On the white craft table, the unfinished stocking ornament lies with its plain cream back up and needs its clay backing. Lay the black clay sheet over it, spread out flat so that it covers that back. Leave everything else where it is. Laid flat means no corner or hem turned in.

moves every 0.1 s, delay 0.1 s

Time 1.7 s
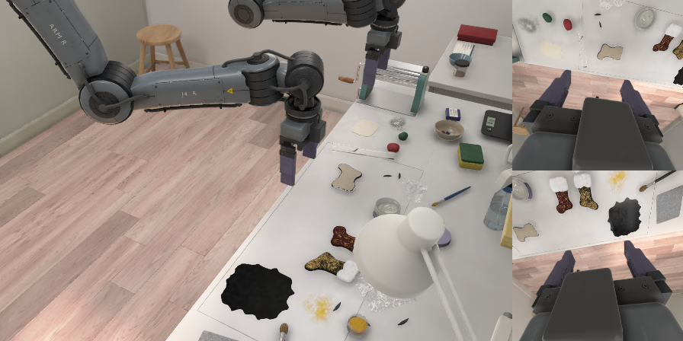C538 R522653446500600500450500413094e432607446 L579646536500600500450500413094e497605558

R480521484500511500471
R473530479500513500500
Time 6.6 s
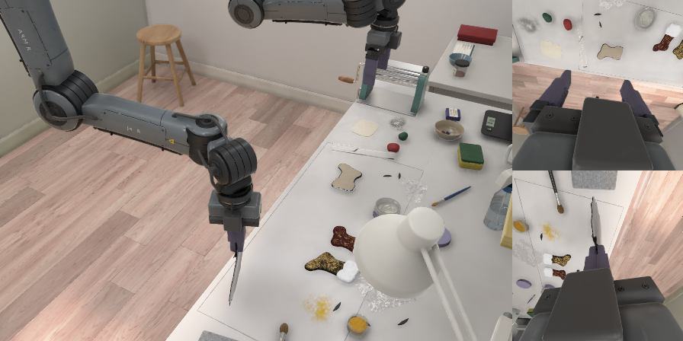C538 R491678416501600500401501515003e409612449 L579646536500600500450500413094e497605558

R534482491500517500500
R536491491500518500500
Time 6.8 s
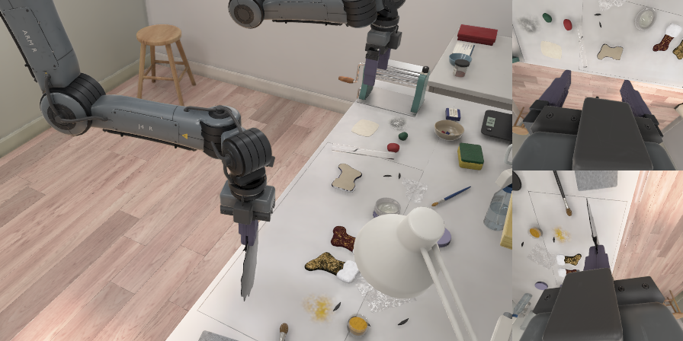C538 R498673414500600500404500528003e415611444 L579646536500600500450500413094e497605558

R534498492500518500500
R530502493500517500500
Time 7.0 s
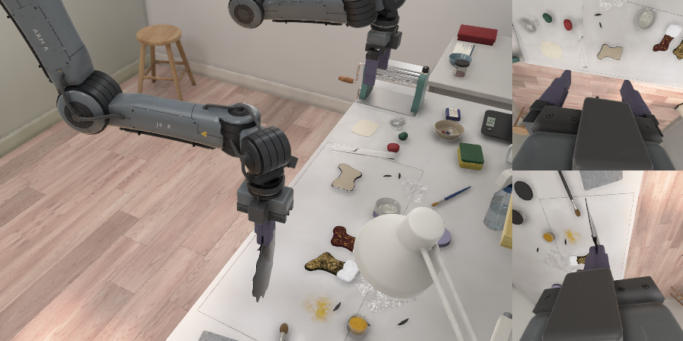C538 R506671412500600500409500541003e423609442 L579646536500600500450500413094e497605558

R525504494500517500500
R519503495500515500500
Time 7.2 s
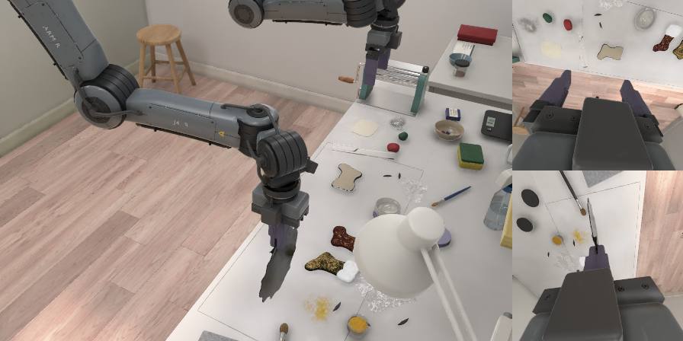C538 R512672410500600500415500553003e432607443 L579646536500600500450500413094e497605558

R512503497500512500500
R506502499500507500500
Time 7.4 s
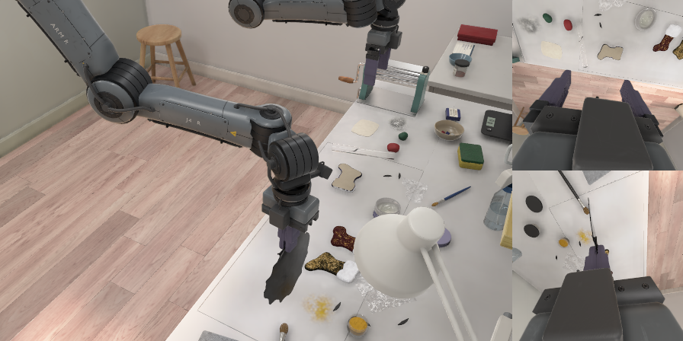C538 R516673409500600500421499562003e438604443 L580646536500600500450500413094e497605558

hold
hold
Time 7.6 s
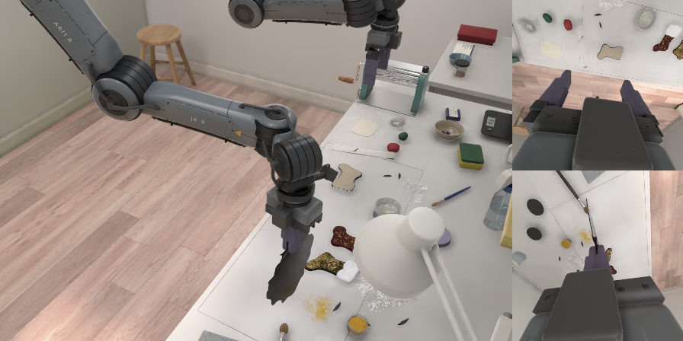C538 R517673409500600500424499565003e440603443 L579646536500600500450500413094e497605558

hold
hold
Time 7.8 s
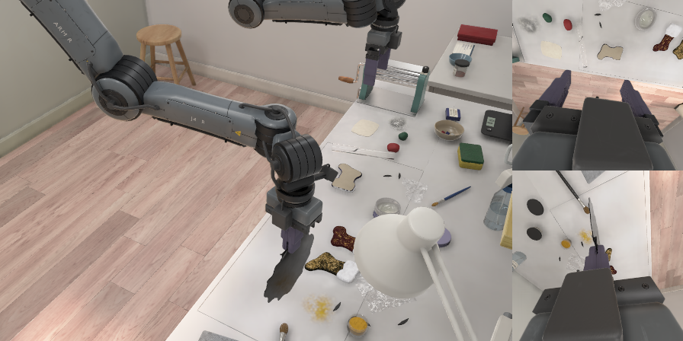C538 R517673409500600500424500565003e440603443 L579646536500600500450500413094e497605558

hold
R499500499
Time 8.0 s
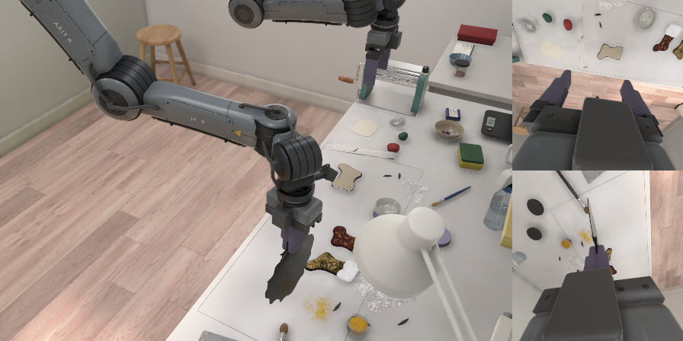C538 R517673409500600500424500565003e440603443 L579646536500600500450500413094e497605558

hold
hold
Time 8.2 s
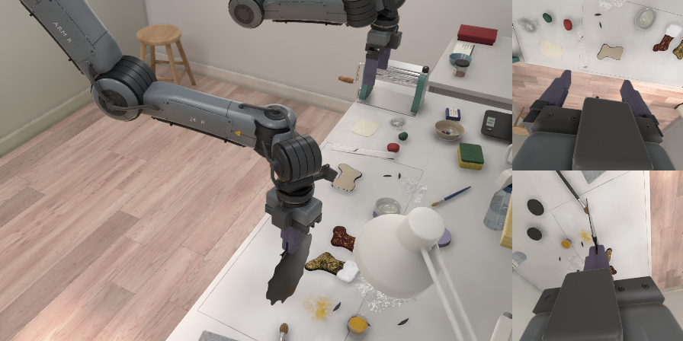C538 R516673409500600500424500565003e440603443 L579646536500600500450500413094e497605558

hold
hold
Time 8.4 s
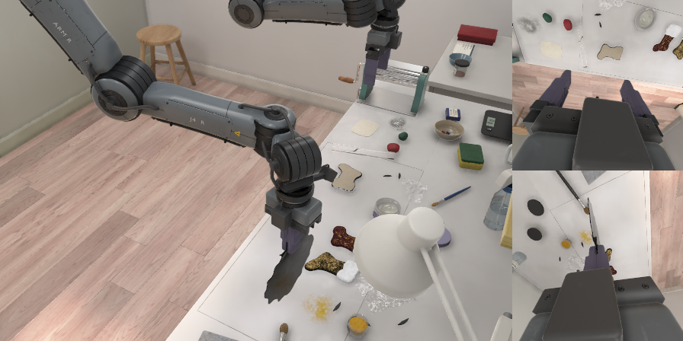C538 R516673409500600500424500565003e440603443 L579646536500600500450500413094e497605558

hold
B501503502
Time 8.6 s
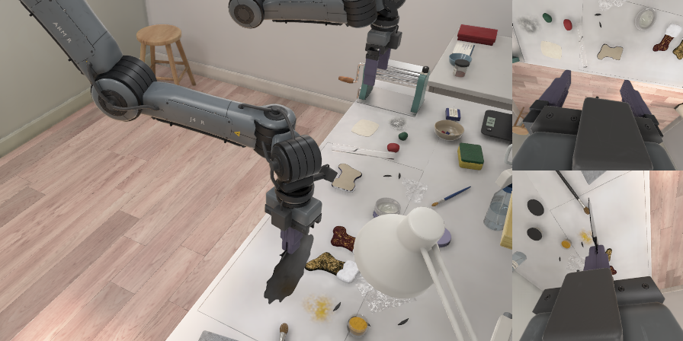C538 R516673409500600500424500565003e440603443 L579646536500600500450500413094e497605558

B504511506
B508521510
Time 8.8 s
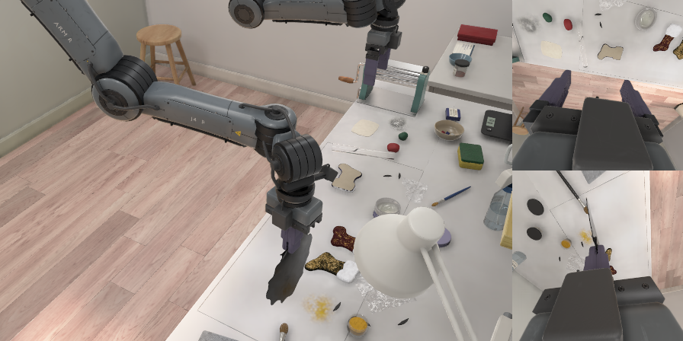C538 R517673410500600500423500564003e440603444 L580646537500600500450500413094e498605559

B511531515
B514539519
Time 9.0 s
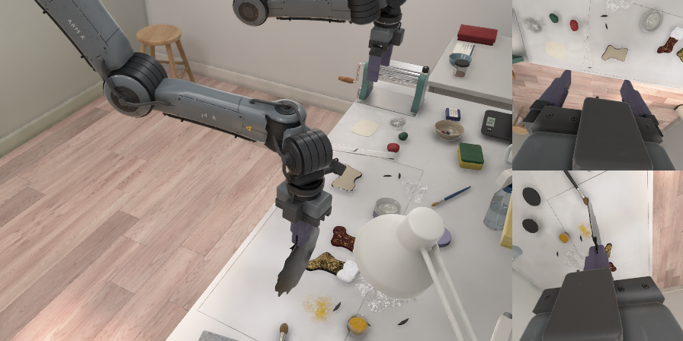C538 R523673415500600500422500563003e445603447 L584646543500600500452500412094e500605563

B517546522
B519553525
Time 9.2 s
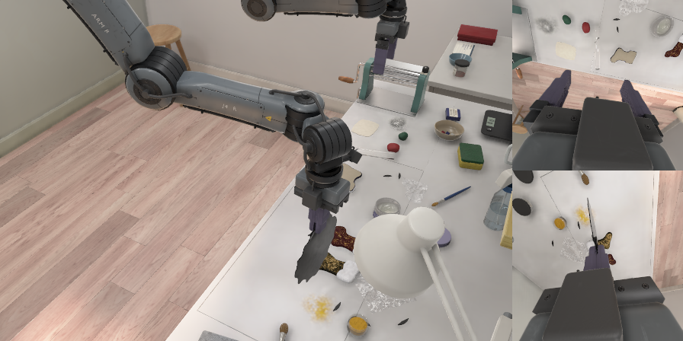C538 R534673425500600500420500560003e453603453 L590646555500600500455500411094e505605571

B520557528
B521560530
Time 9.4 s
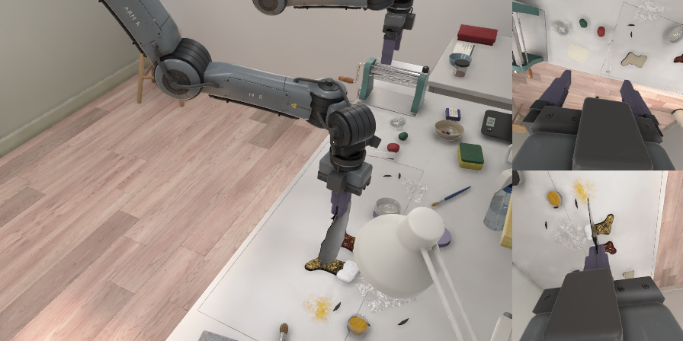C538 R547673438500600500418500557003e465603462 L598646570500600500458500409094e512605582

B522562531
B522563530
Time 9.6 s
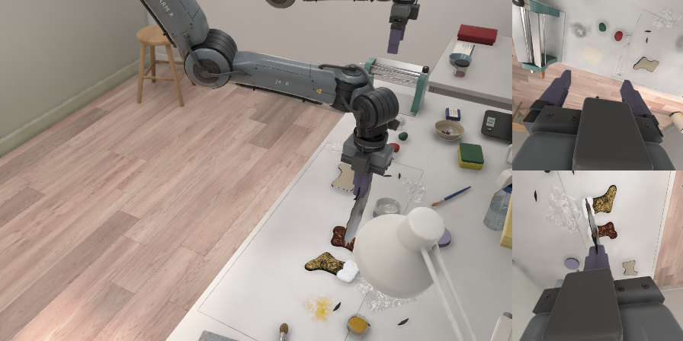C538 R561673453500600500415500553003e478603474 L606646588500600500463500407094e519605595

R500500500 B521562530
B520559529
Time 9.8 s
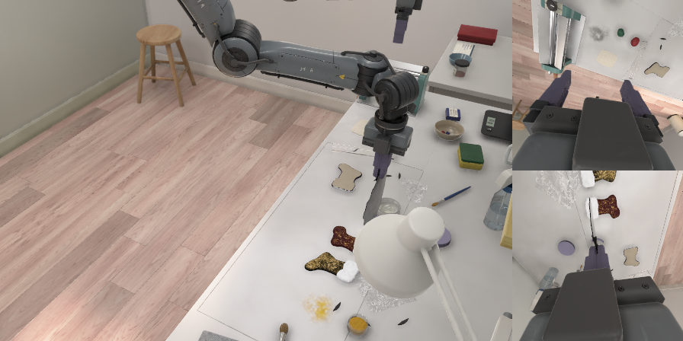C538 R575673470500600500413500549003e490603486 L613646606500600500467500406094e527605609

B519554527
B517549524
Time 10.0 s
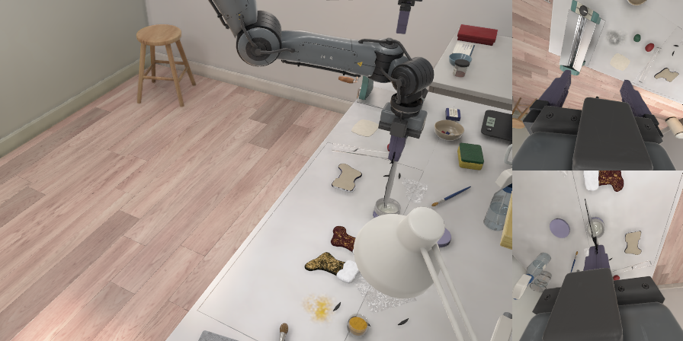C538 R587673485500600500411500545003e502603498 L619646624500600500471500404094e532605623

B515542521
B513534517
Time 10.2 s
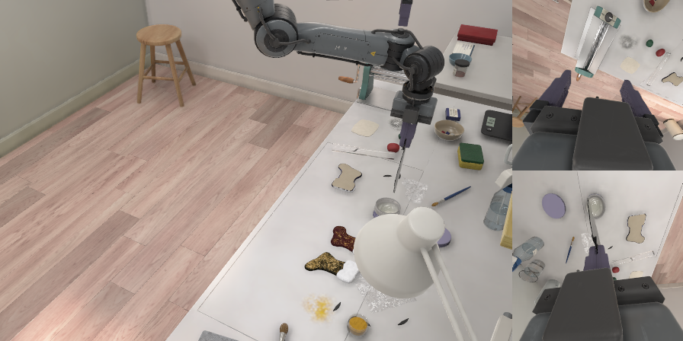C538 R596673499500600500409500542003e511603509 L623646638500600500475500403094e537605635

B510526513
B506517508
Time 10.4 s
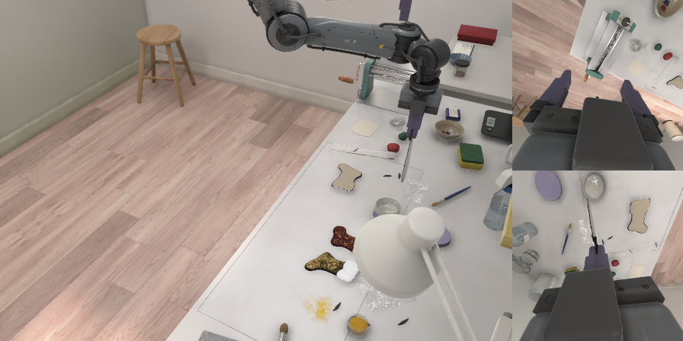C538 R602673508500600500408500540003e518603517 L626646648500600500477500403094e540605643

B502507503
hold
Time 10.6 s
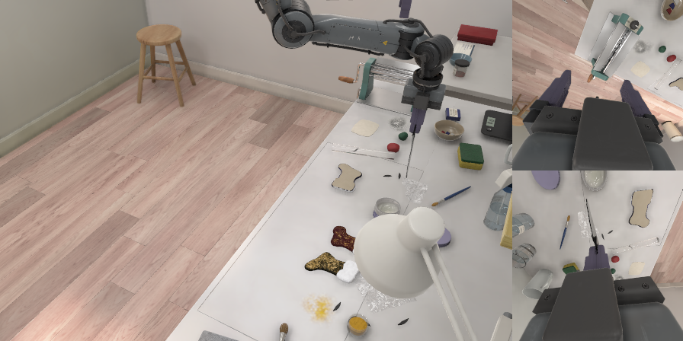C538 R605673512500600500408500539003e521603521 L627646652500600500478500402094e541605648

hold
R500500500500500499500
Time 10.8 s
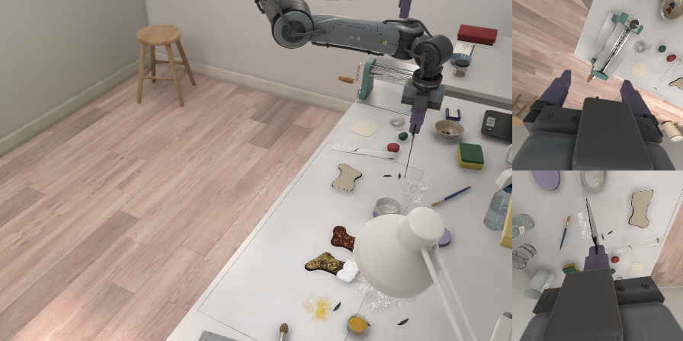C538 R604673511499600500408500539003e521603521 L626646651500600500478500402094e541605648

hold
hold
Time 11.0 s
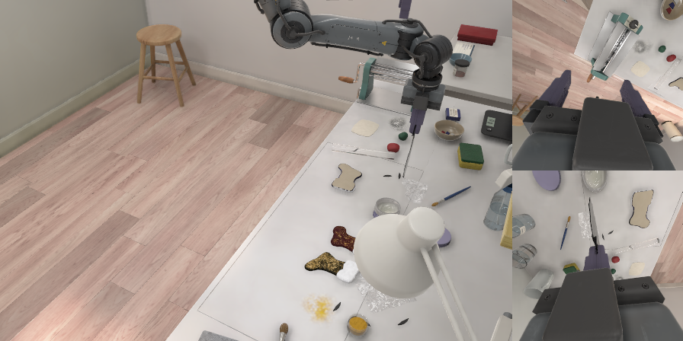C538 R604673511500600500408500539003e521603521 L626646651500600500478500402094e541605648

hold
hold
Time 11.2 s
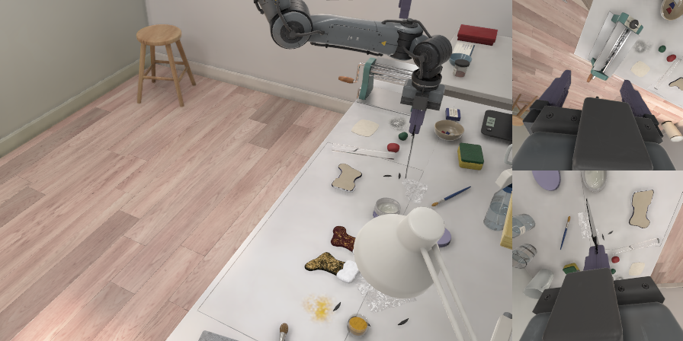C538 R604673511500600500408500539003e521603521 L626646651500600500478500402094e541605648

hold
hold
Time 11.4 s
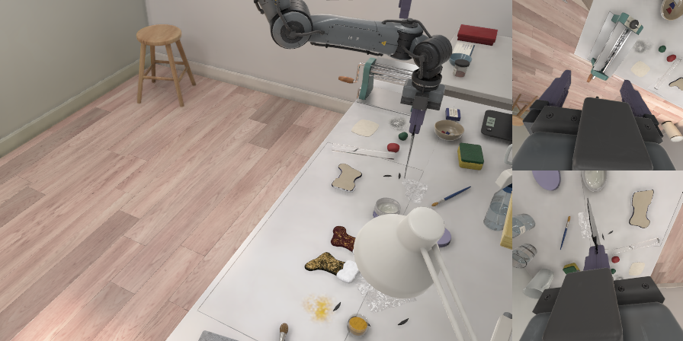C538 R604673511500600500408500539003e521603521 L626646651500600500478500402094e541605648

hold
Re497502497
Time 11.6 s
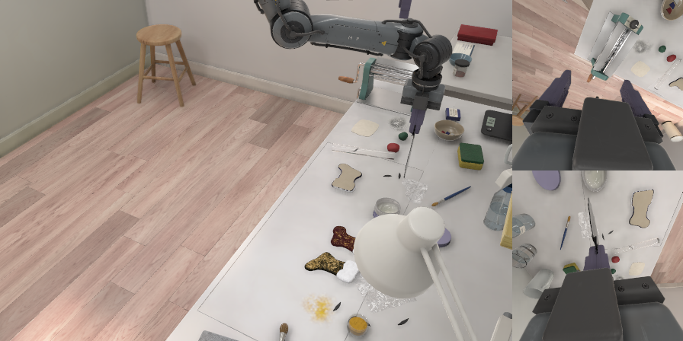C538 R604673511500600500408500539003e521603521 L626646651500600500478500402094e541605648

Re493504493
Re492505492
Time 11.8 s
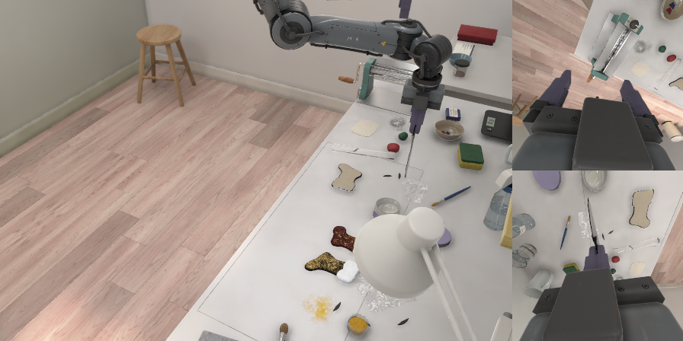C538 R604673511500600500408500539003e520604521 L627646651500600500478500402094e541605648

Re492504492
Re492504492
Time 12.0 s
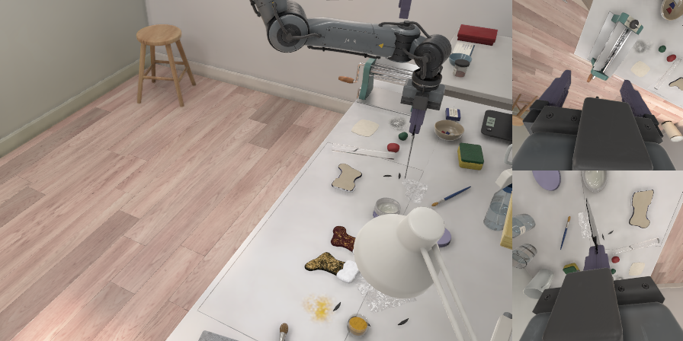C538 R604673511500600500408500539003e518605519 L626646651500600500478500402094e541605648

hold
R499502499e494503494
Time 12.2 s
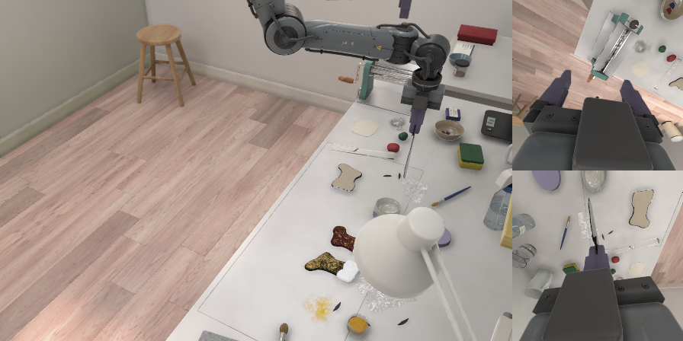C538 R604673511500600500408500539003e517605517 L626646651500600500478500402094e541605648

R497518499e493503496
R491535497
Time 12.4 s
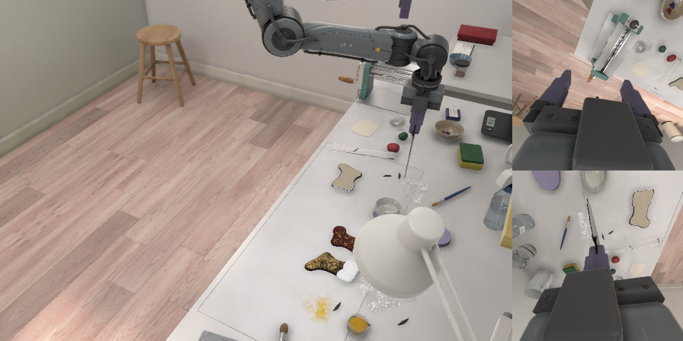C538 R604674511500600500408501539003e516606516 L627646651500600500478500402094e541605648

R485533501500501500500
R482520504500501499500
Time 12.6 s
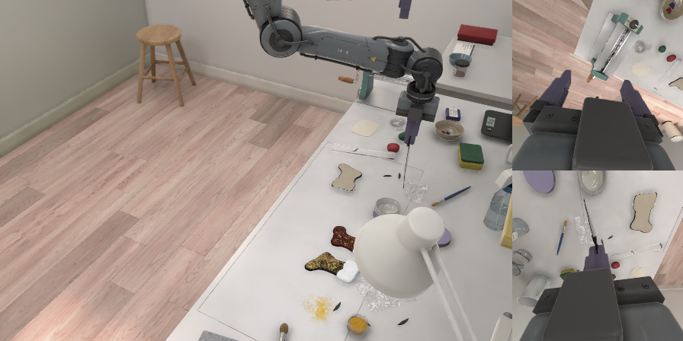C538 R601683511500600500408500539003e515606516 L626646651500600500478500402094e541605648

R473513507
R463512511
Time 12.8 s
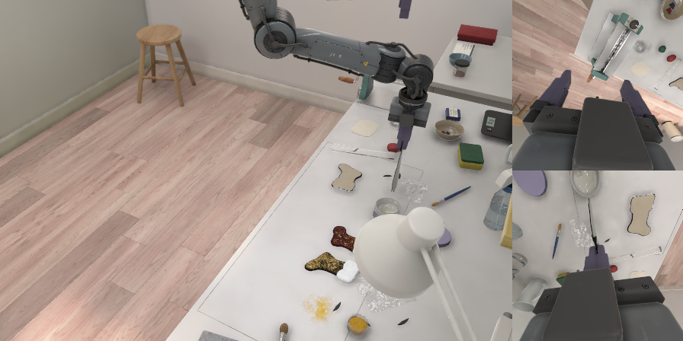C538 R597687512501600500408501540003e511608517 L627646651500600500478500402094e541605648

R459514515
R460517516
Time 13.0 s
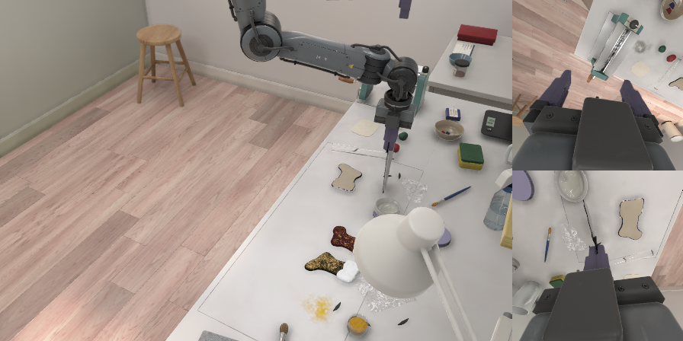C538 R588689515501600500408501540003e503610518 L626646651500600500478500402094e541605648

R463525515
R466533514
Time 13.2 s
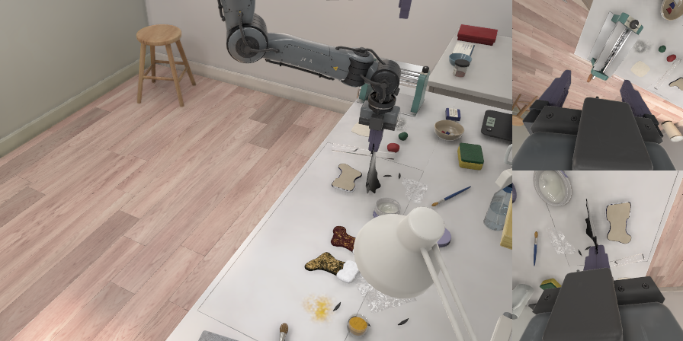C538 R580694518501600500408501540003e495612520 L626646651500600500478500402094e541605648

R466536515
R464535516e480500507
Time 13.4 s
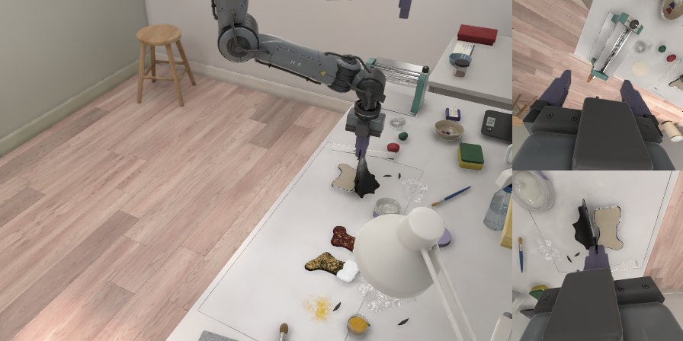C538 R572702522501600500408501540003e490612522 L626646651500600500478500402094e541605648

R464534515e481499506
R465533514e485499507
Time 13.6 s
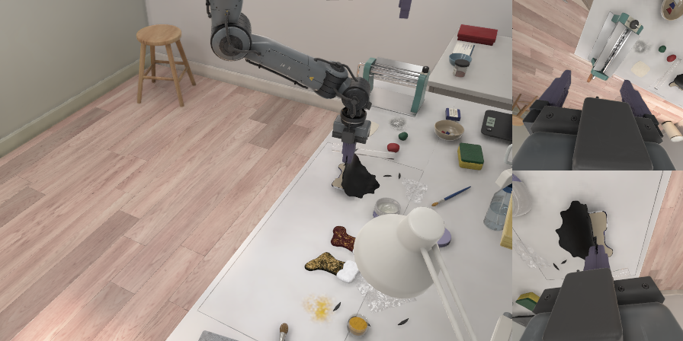C538 R564709525501600500408501540003e485612524 L626646651500600500478500402094e541605648

R472530512e491499506
R479526509
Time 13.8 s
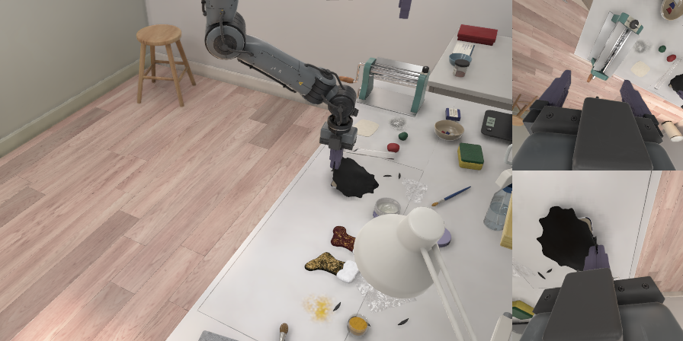C538 R556717529501600500408501540003e482612526 L626646651500600500478500402094e541605648

R489520505
R496515502
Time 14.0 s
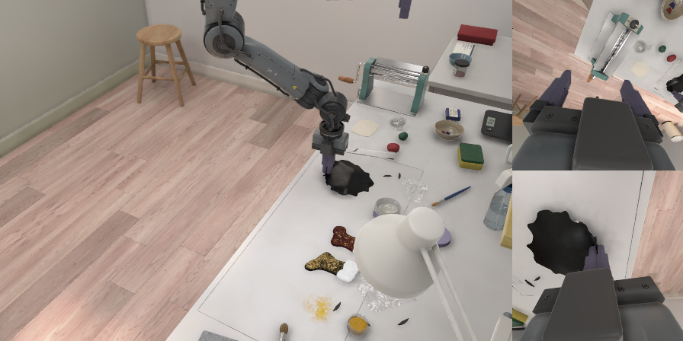C538 R553722530501600500408501540003e481611527 L626646651500600500478500402094e541605648

R500508500
R500505500
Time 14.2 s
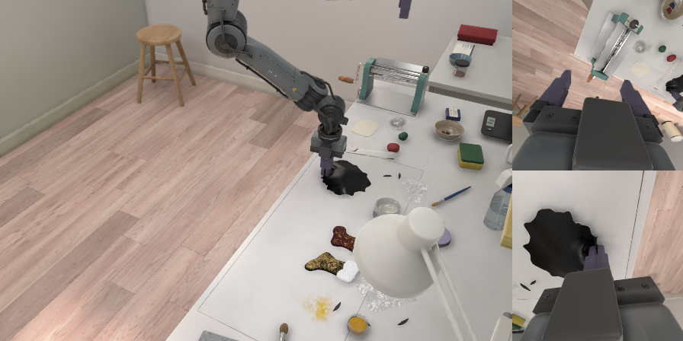C538 R552724530501600500408501540003e483611527 L626646651500600500478500402094e541605648

hold
R499505500
R499505500500500500520
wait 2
